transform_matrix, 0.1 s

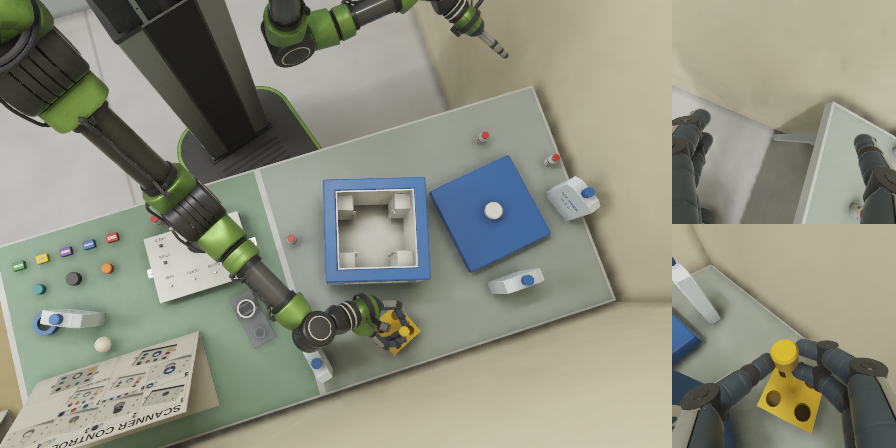R 755 39 156, 67 45 -59, 55 -84 -1, 15, tips 0 -16 144, 12 18 146, -12 14 145. L 281 648 118, 29 53 -80, 95 -2 33, 126, tips 0 75 145, 12 -74 147, -12 -74 147. Base. Camera 612 -54 1350, -12 9 -99, 57 82 1
right matrix: 0.496 0.548 0.674 0.755 0.318 -0.836 0.446 0.039 0.808 -0.007 -0.589 0.156; gripper: 0.015; thumb: 0.000 -0.016 0.144; index: 0.012 0.018 0.146; middle: -0.012 0.014 0.145
left matrix: -0.157 0.945 0.287 0.281 0.850 -0.018 0.526 0.648 0.502 0.326 -0.801 0.118; gripper: 0.126; thumb: 0.000 0.075 0.145; index: 0.012 -0.074 0.147; middle: -0.012 -0.074 0.147
base: 0.000 0.000 0.000

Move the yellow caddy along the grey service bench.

right matrix: 0.495 0.549 0.673 0.751 0.319 -0.836 0.447 0.034 0.808 -0.006 -0.589 0.193; gripper: 0.000; thumb: 0.000 -0.002 0.139; index: 0.012 0.005 0.142; middle: -0.012 0.005 0.142
left matrix: -0.157 0.945 0.288 0.281 0.850 -0.019 0.526 0.648 0.503 0.327 -0.800 0.118
